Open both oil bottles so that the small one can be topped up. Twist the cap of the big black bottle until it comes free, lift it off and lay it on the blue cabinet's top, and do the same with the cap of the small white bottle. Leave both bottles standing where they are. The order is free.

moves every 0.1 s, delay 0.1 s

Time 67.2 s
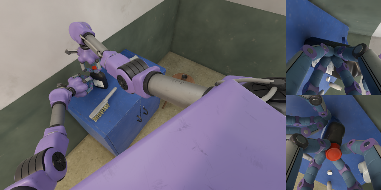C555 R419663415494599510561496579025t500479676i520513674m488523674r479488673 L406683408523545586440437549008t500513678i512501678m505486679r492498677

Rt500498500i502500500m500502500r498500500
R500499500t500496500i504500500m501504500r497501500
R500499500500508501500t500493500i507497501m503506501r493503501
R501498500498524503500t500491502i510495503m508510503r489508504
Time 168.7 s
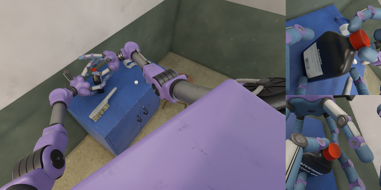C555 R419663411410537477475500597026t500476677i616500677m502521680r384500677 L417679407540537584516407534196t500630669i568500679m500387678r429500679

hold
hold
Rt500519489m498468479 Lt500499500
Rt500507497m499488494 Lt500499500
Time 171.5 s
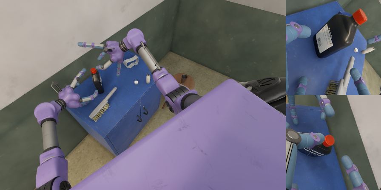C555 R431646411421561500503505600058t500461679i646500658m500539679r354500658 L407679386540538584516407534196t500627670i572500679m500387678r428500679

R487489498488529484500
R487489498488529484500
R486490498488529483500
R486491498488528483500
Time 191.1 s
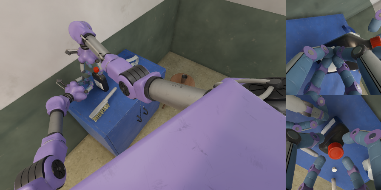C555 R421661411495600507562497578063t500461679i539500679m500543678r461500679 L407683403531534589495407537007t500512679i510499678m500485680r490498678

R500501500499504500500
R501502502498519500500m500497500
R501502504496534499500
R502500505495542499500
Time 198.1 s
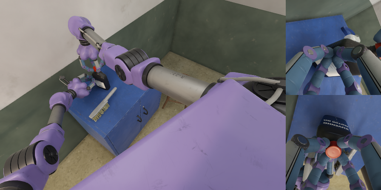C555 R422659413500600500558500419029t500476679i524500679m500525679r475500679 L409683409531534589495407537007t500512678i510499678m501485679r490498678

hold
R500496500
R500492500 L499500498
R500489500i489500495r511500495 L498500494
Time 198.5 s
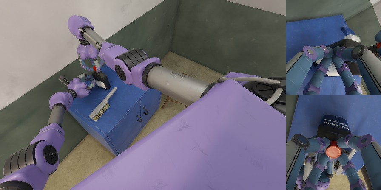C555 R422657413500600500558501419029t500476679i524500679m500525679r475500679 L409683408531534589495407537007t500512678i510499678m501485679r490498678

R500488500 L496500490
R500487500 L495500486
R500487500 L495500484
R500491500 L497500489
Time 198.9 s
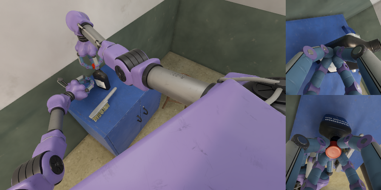C555 R422652413499600500558501419029t500476679i524500679m500525679r475500679 L407683403531534589495408538007t500512678i510499678m501485679r490498678

R500497500
hold
hold
hold
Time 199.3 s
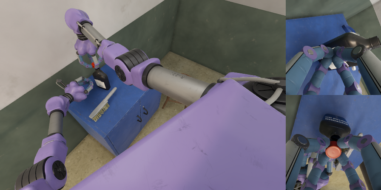C555 R422651413500600500558500419029t500476679i524500679m500525679r475500679 L407683402531534589495407537007t500512678i510499678m501485679r490498678

hold
hold
hold
hold
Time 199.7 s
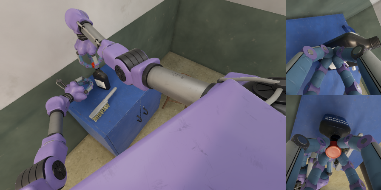C555 R422651413500600500558500419029t500476679i524500679m500525679r475500679 L407683402531534589495407537007t500512678i510499678m501485679r490498678

Li497501499
hold
hold
hold
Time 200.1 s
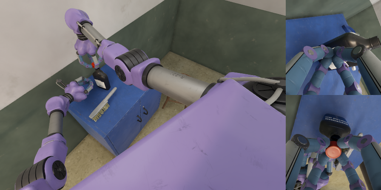C555 R422651413500600500558500419029t500476679i524500679m500525679r475500679 L407683402531534589495407537007t500512679i510499678m501485679r490498678

R510499507500508500500 L497499494
R520499515500518500500 L494498487
R531503522501529501500 L491496479
R536510524501535501500 L487492474
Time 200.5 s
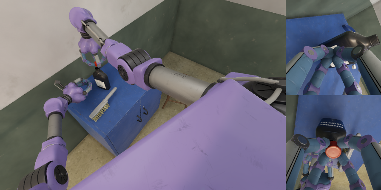C555 R430651418499600501537501407029t500476679i524500679m500525679r475500679 L405682397531534589495407538007t500512679i510499678m501485679r490498678

R537525519500537501500t500509495i489499495r512501494 L483487468
R533538512500535501500 L480482465
R529547505501530501500 L477479463
R527550502502525501500 L476477463
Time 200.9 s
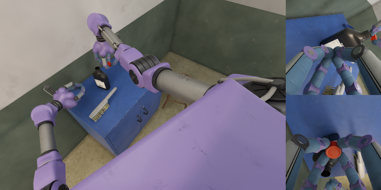C555 R444666424498600502487501401029t500476679i524500679m500525679r475500679 L396675383531535589495408538007t500512679i510499678m501485679r490498678

R527550500502523501500 L476477464
R528549500501524501500 L477477466
R528546502501527502500 L479478470
R528543503502528502500 L482480475
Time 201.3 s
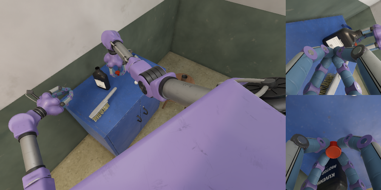C555 R456686424498600504452502412029t500476679i524500679m500525679r475500679 L386665368531535589495408538007t500512679i510499678m501485679r490498678

R522537503502525502500 L486485482
R515531503501521502500 L490490488r503499499
R507524502500514501500 L495495494
R502519500500507501500
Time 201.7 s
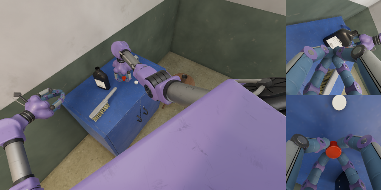C555 R463700425497600505427501431029t500476679i524500679m500525679r475500679 L382660362531534589495407538008t500512679i510499678m501485679r490498678

R500514500500504500500
R500511500500503500500
R500508500
R500506500501501500500
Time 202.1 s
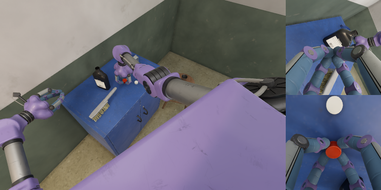C555 R463705425497600506424501435029t500476679i524500679m500525679r475500679 L382660362531534589495407537008t500512679i510499678m501485679r491498678

hold
hold
R500501500
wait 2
Rt500504498i495499498m499493497r506500497 Lt500501500i502501500m500501499r498500500
R500500500t500499500i499500500m500499500r501500500 Lt500517501i518501502m500485501r481500502
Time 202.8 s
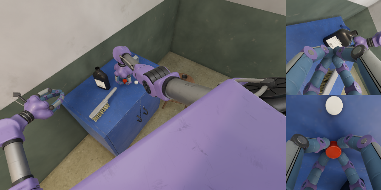C555 R463706425497600506424502435029t500476679i524500679m500525679r475500679 L382660363531534589495407537008t500513679i510499678m501485679r490498678

Rt500498500i502500500m500502500r498500500 Lt500534502i534501502m500469501r467500502
Rt500496500i504500500m500504500r496500500 Lt500539501i539500500m500464500r462500500
Rt500490499i511500499m500511499r490500499 Lt500523499m499474500r472500500
R500500500t500478500i525500500m500525499r478500500 Li514500499m499488499r485501499
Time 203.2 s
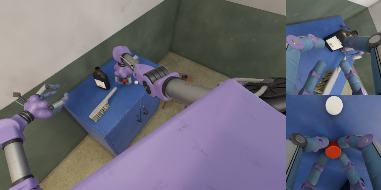C555 R463706425497600506424502435039t500471679i528500678m500529679r471500679 L382660363531534589495407537079t500551680i547500679m501452679r454498679

R500496500500499500500t500480500i530500499m500523499r479500500 Lt500500499
R500490500500497500500i524500500m500515500 Lr499501500
R500485500500496500500i508500500
R501480500500495500500i498500501m500501500r498500500 Lt500499500i499500500m500501500
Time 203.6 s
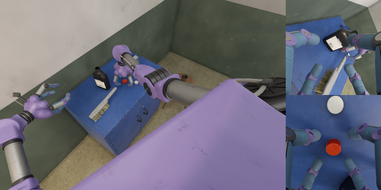C555 R463702425497600506426502433080t500451679i556500678m500550679r451500679 L382660362531534589495407537083t500551679i551500679m500449679r449499679

R502472500500493500500i494500501 Lr501501500
R504464500500492499500
R507454499500490499500 Lm500501500
R510448498500488499500
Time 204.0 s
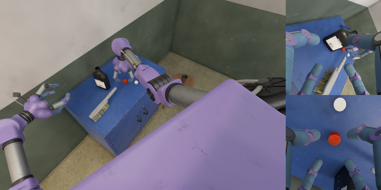C555 R464687425496600507435503424080t500451679i550500679m500550678r450500679 L382660362532534589495407537081t500550679i550500679m500450679r450500679

R512446496501488500500
R511449494502489500500
R509458495502489500500
R507468497501488499500
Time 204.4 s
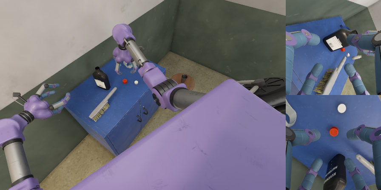C555 R469666423495599510448506415080t500451679i550500679m500550678r450500679 L382660362532534589495407537081t500550679i550500679m500450679r450500679

R504483498499492499500
hold
hold
hold
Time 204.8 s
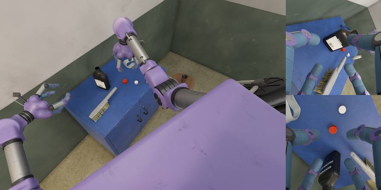C555 R470662422495599509455506411080t500451679i550500679m500550678r450500679 L382660363531534589495407537081t500550679i550500679m500450679r450500679

hold
R500500500
hold
hold
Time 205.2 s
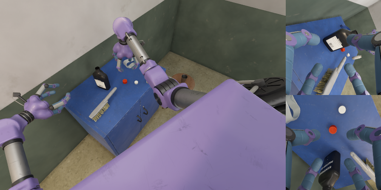C555 R470662422495599509454506411080t500451679i550500679m500550678r450500679 L382660362531534589495407537081t500550679i550500679m500450679r450500679

hold
hold
hold
hold
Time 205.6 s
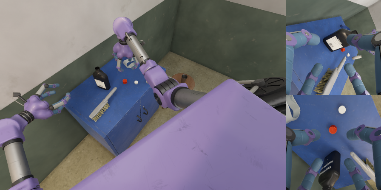C555 R470662422495599509454506411080t500451679i550500679m500550678r450500679 L382660362531534589495407537081t500550679i550500679m500450679r450500679

done
